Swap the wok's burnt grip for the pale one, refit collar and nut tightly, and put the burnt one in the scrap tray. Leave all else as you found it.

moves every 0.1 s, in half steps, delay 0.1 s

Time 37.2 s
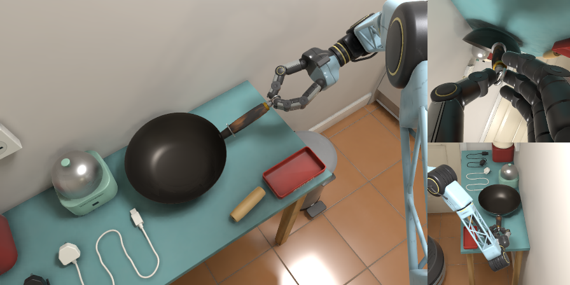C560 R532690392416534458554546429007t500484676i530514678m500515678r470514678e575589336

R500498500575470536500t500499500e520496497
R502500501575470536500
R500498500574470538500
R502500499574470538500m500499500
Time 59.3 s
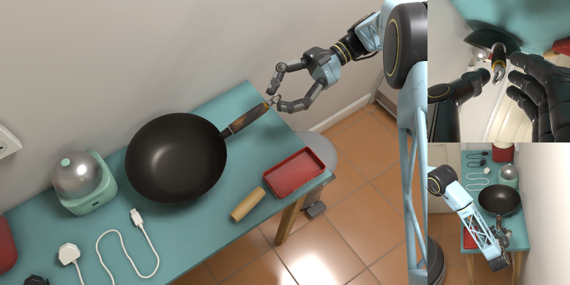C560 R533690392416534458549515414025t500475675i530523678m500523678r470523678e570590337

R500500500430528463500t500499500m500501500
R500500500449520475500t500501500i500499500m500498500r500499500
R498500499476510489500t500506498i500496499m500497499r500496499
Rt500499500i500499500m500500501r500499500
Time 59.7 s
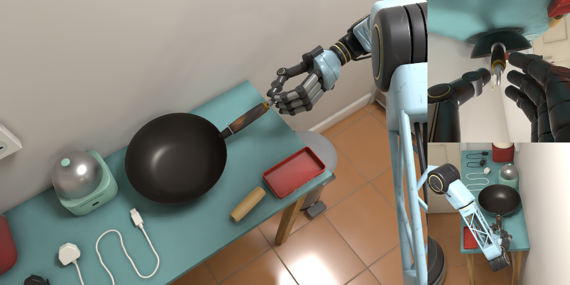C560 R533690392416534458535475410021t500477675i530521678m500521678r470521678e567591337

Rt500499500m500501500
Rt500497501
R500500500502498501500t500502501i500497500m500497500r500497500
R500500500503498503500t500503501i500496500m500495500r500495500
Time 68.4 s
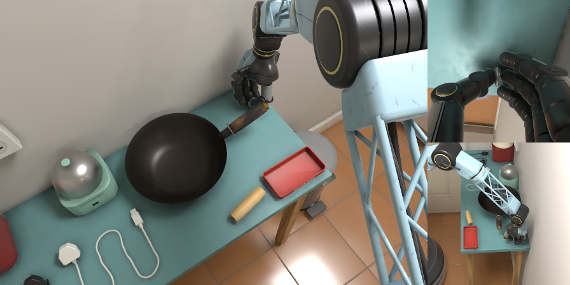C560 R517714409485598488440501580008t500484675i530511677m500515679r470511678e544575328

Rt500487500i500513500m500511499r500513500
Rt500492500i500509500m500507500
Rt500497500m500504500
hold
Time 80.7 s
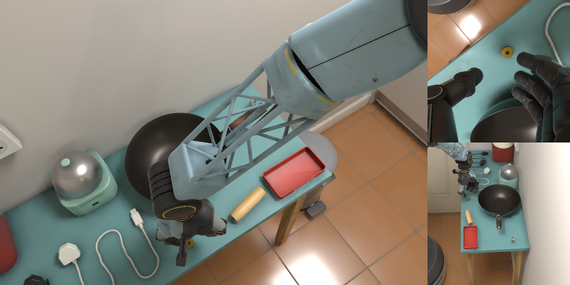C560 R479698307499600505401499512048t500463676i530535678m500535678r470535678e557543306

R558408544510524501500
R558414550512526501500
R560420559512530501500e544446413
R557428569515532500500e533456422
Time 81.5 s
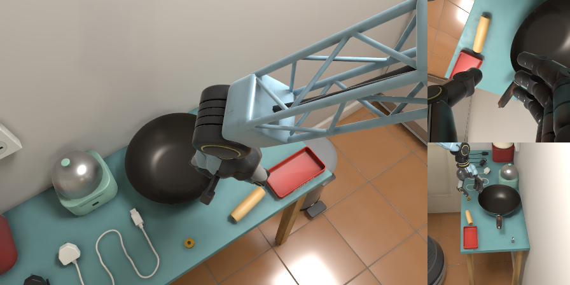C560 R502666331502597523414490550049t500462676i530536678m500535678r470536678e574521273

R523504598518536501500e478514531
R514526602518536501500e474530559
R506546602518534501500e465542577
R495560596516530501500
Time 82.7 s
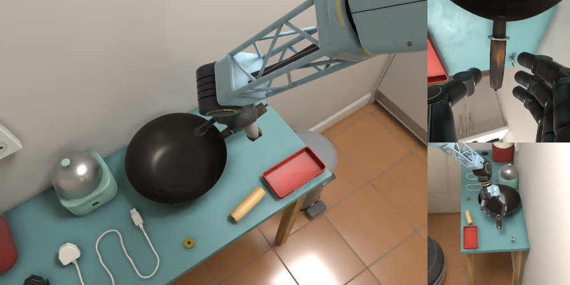C560 R508684374516590541447472580049t500462676i530536678m500535678r470536678e561537299

R508520509e508514517
R514536517
R515542521
R511538520
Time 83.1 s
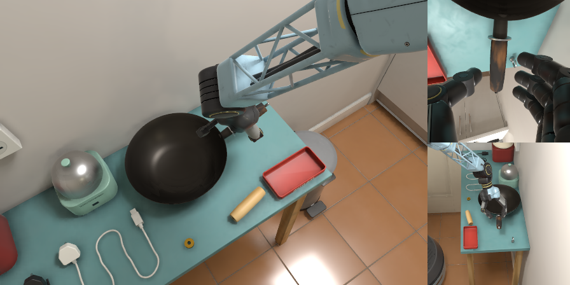C560 R509688376516590542447472580049t500462676i530536678m500535678r470536678e562540302

R506534514
R506532514
R504518509
R501506502
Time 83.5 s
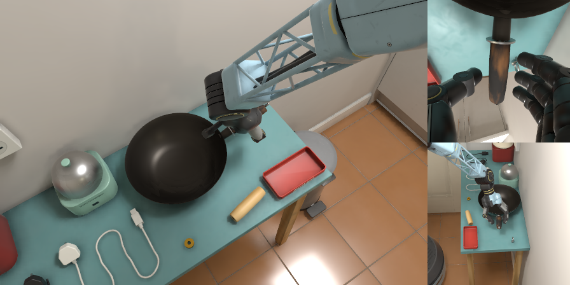C560 R511695379516590542446472580049t500462676i530536678m500535678r470536678e561545308

hold
Rt500501500i500499500m500499500r500499500
Rt500505500i500495500m500496500r500495500
Rt500508500i500492500m500492500r500492500
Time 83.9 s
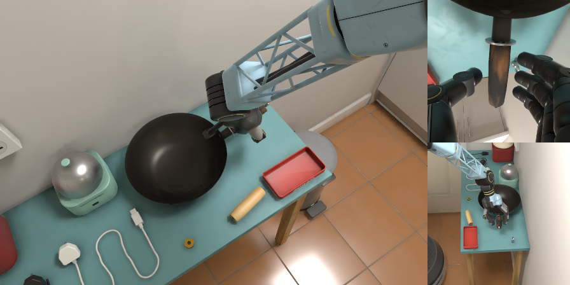C560 R511696380516590542446472580048t500463676i530535678m500534678r470535678e561545308

Rt500511500i500489500m500489500r500489500
Rt500512500i500488500m500489500r500489500
Rt500501500i500499500m500501500r500499500
Rt500505499i500498500m500498500r500498500
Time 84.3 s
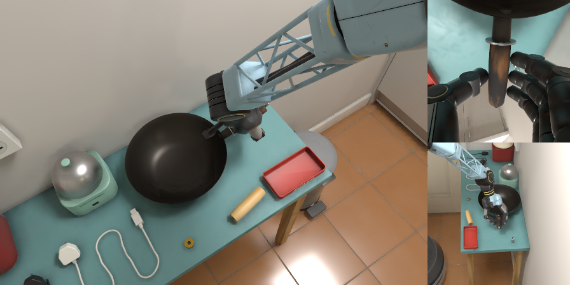C560 R511696380516589542446472580028t500473676i530524678m500524678r470524678e561545308

Rt500509497i500496499m500496499r500497499
Rt500513496i500493498m500493498r500493498
R502498501
R504498501t500512496i500492498m500493498r500493498
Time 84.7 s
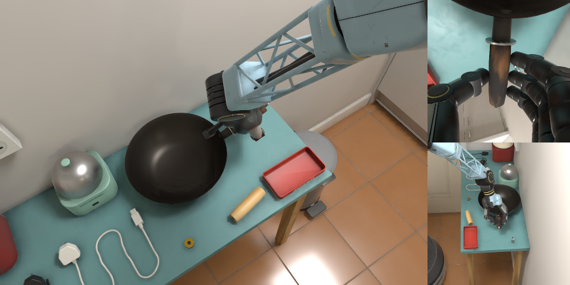C560 R511696380516589542446472580026t500474675i530524678m500524678r470524678e561545308

R509496505
R514494508
Ri500493498
R504498501
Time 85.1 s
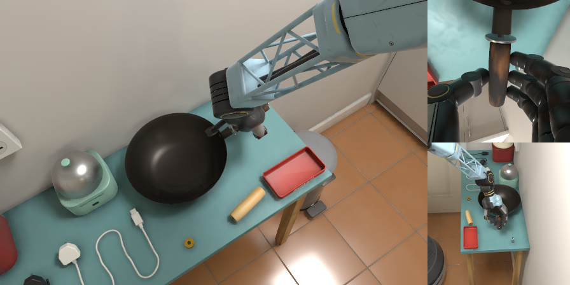C560 R513695381516589542447472580026t500474675i530524678m500524677r470524678e562544308

hold
hold
R525488514
R550478527
R569470535e550488487
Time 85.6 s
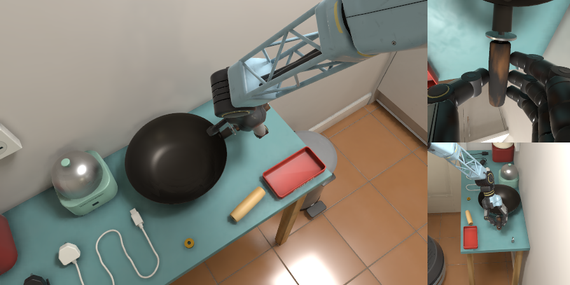C560 R516694383516589542446472580026t500474675i530524678m500524677r470523678e565543306

R569470537
R569472537
R567472536
R569472535
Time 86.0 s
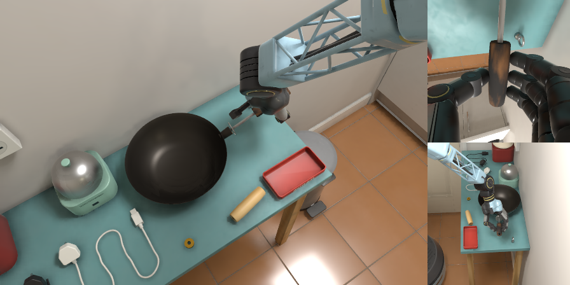C560 R530688390516590542446472580026t500474675i530524678m500524677r470524678e574541303

R571472529
R573482500493500502500e554490478
R573496465488500505500e564488473
R570510431481500507500
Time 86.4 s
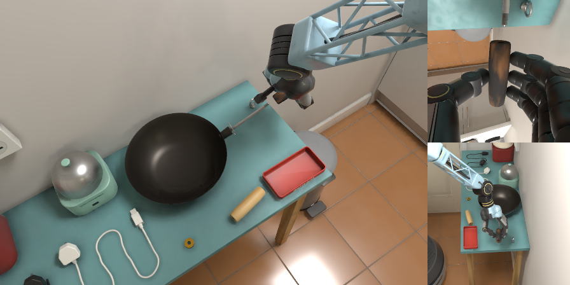C560 R543683394515590540446473580026t500474675i530524678m500524677r470524678e581539300

R557518410477498508500
R533524399472498509500
R510526395472498511500e556502481
R479526394470498510500e546510492
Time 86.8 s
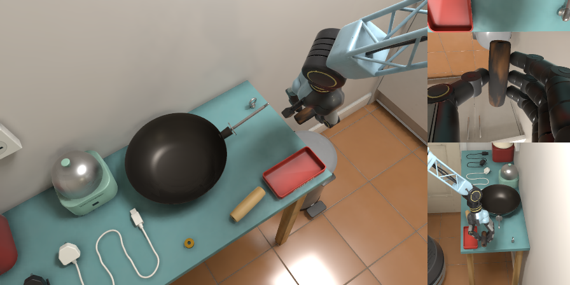C560 R555687376510596526447483583026t500474675i530524678m500524677r470523678e593536293

R457524398470498510500e530516505
R438526413474498509500e513520518
R431528428477498508500e501524532
R447540451484500506500e495530540
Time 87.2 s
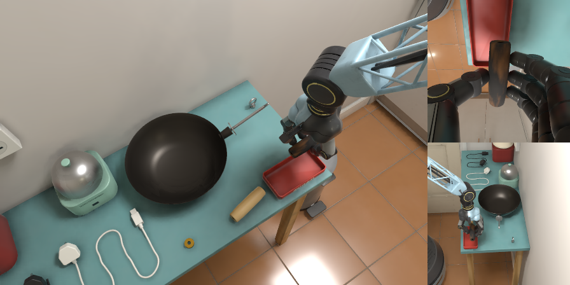C560 R547692356503600508447494584026t500474675i530524678m500524677r470523678e599538293

R470546475491500502500e495532540
R489534488496500501500e499524527
Re501510511
hold
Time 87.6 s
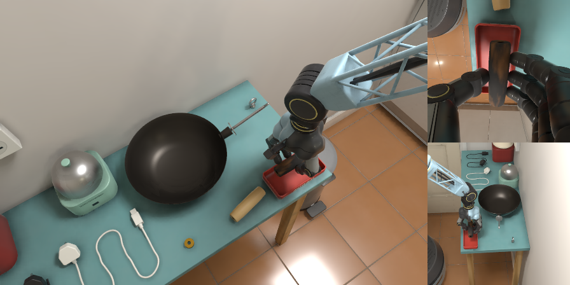C560 R540700349501600501446500584026t500474675i530524678m500524677r470524678e598543300

hold
R508522502
R515540504500498500500
R513544504
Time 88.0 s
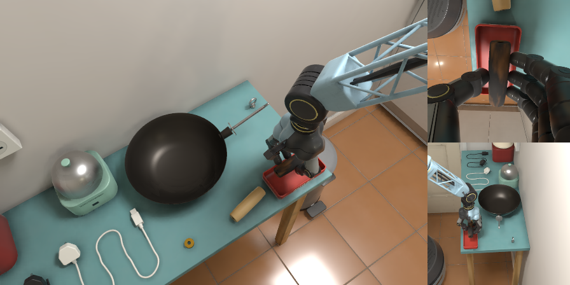C560 R541703348500600500446500584026t500474675i530524678m500524677r470523678e599546302

R506536502
R502532501
R502530501
R502518501
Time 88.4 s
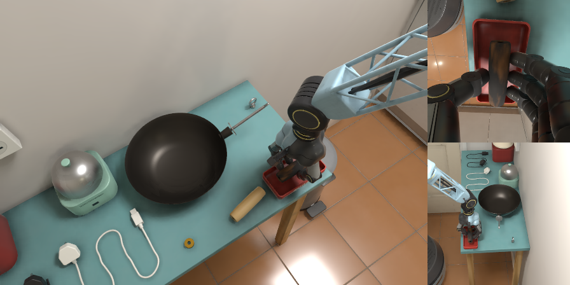C560 R542710349500600500446500584026t500474675i530524678m500524677r470524678e598549306

hold
R500498500
hold
Rt500509497i500495498m500496499r500495499
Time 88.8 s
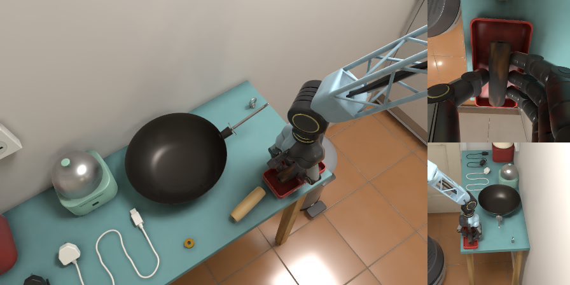C560 R542712349500600500446500584026t500474675i530524678m500524677r470524678e597550307

Rt500503500i500498500m500499500r500498500
Rt500499500i500501500m500501500r500501500
R500500500
Ri500501500m500501500r500501500
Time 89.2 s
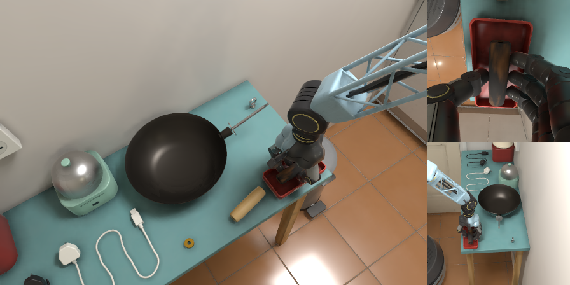C560 R542712349500600500446500584029t500473676i530525678m500525678r470525678e597550307

Rt500499500i500501500m500501500r500501500
Rt500497500i500503500m500503500r500503500
Ri500503500
Ri500503500r500503500
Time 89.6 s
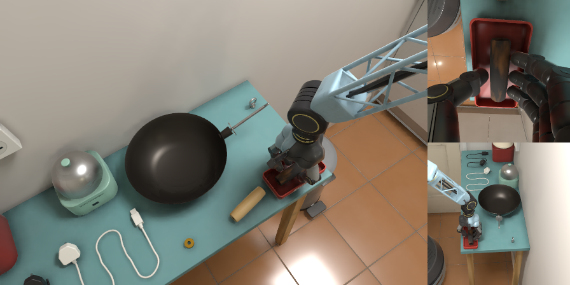C560 R542712349500600500446500584032t500471676i530527678m500527678r470526678e597550307

hold
Rt500499500m500501500
hold
hold
R500474500
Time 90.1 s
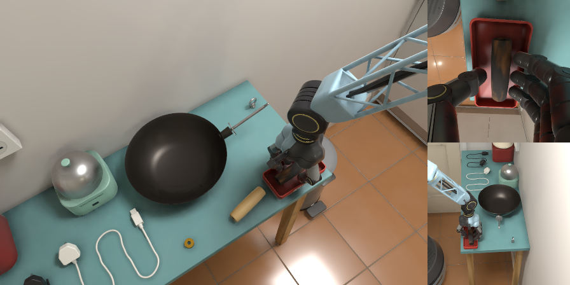C560 R542712349500600500446500584035t500469676i530529678m500528678r470529678e597550307

R497452497t500498500i500502500m500502500r500502500e513474468
R482444484502496501500t500496500i500504500m500504500r500504500e506468464
R463458470501494502500
R439472453503490503500
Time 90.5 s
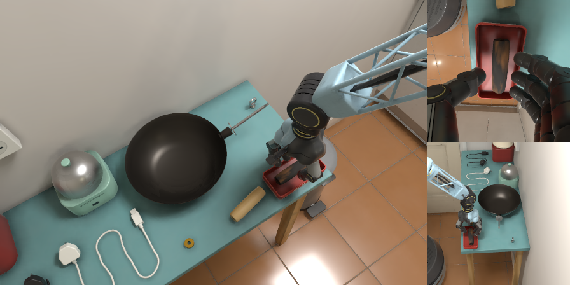C560 R538702346500600502444499583041t500467676i530532678m500531678r470531678e597544301

R423482442503486503500
R415488436505484504500
R415490436505486506500e447478489
R418492437505486506500e450482492
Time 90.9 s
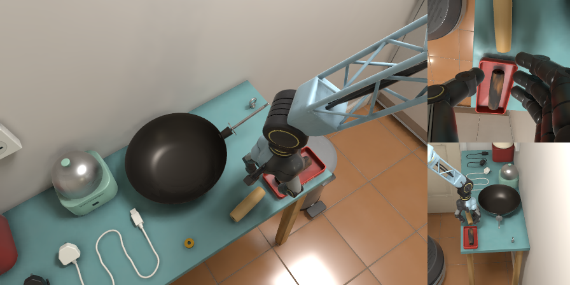C560 R524700336498600505437495577043t500465676i530533678m500532678r470532678e588539298

R426498441503486505500
R447516460501490502500
R470532481
R489528495499498502500
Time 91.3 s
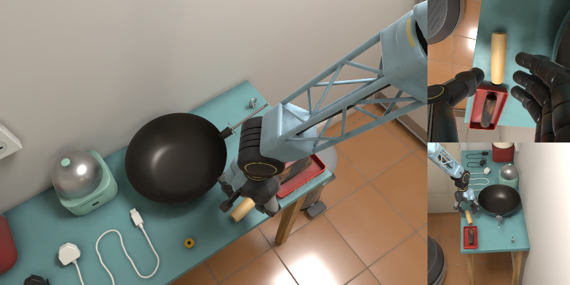C560 R510702325495600507431492572043t500465676i530533678m500532678r470532678e575537299

hold
hold
hold
R502522501
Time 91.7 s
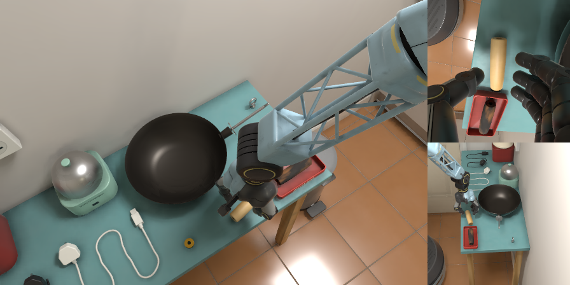C560 R510703325494600507431491571043t500465676i530533678m500532678r470532678e574538300

R502542501500498500500
R499546502
R499538504e480522525
R499534502e481522524
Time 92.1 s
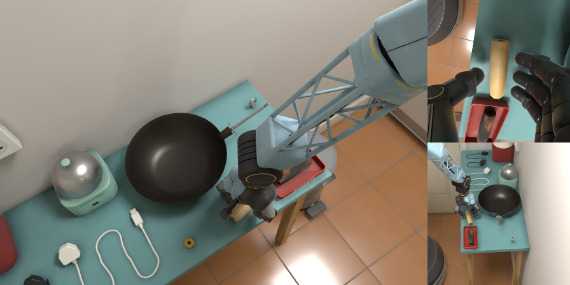C560 R510712326494600506430491571043t500465676i530533678m500532678r470532678e570543306

R499532502t500502500i500498500m500499500r500498500e480518519
R498520499t500505500i500494500m500495500r500495500
R500508500t500509500i500491500m500492500r500491500
Rt500511500i500489500m500489500r500489500
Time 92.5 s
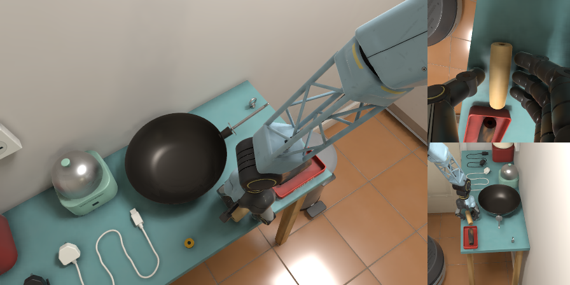C560 R510716326494600506430491571036t500469676i530528678m500529678r470528678e567546309

Rt500505500i500494500m500495500r500495500
Ri500494500m500495500r500495500
Rt500504499i500498499m500499500r500498499
Rt500509497i500495498m500497499r500496498
Rt500514495i500493497m500495498r500494498
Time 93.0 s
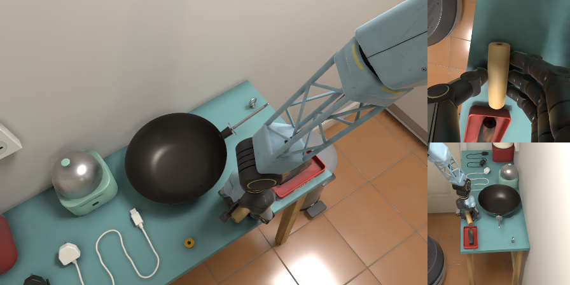C560 R510716326494600506430491571027t500472676i530523679m500524678r470524678e567546309

Rt500515495m500494498r500493498
Ri500493498m500494498
Rr500492498
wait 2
R502474501
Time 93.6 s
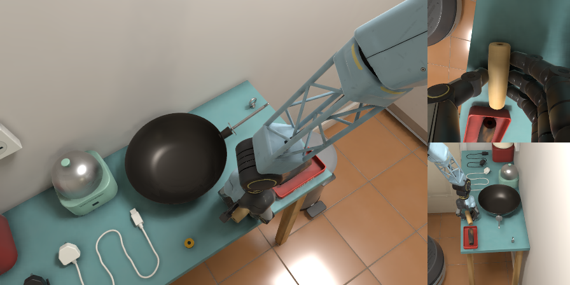C560 R510717326494600506430491571026t500474676i530523678m500523678r470523678e567546309

R505448504
R523436515504502499500
R544442529507504498500
R561446543507506496500e549464452
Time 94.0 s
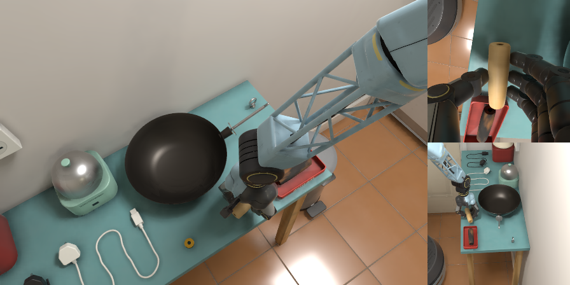C560 R512708327494600508430490571026t500474676i530523678m500523678r470523678e571540303

R575448551510508495500e549468452
R576450562512508495500
R570452566512508495500
R564454575512510493500
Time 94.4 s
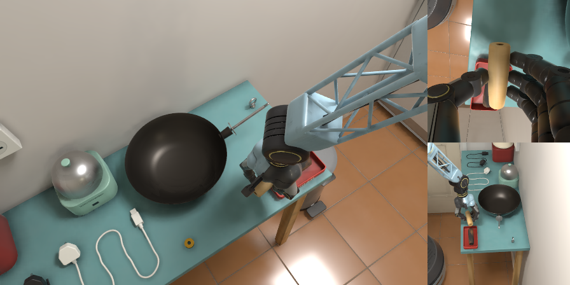C560 R525697338498599515433487574026t500474676i530523678m500523678r470523678e581533292

R559458584514510494500
R551462590515510492500e505492489
R545466594517510492500
R534472599517510492500
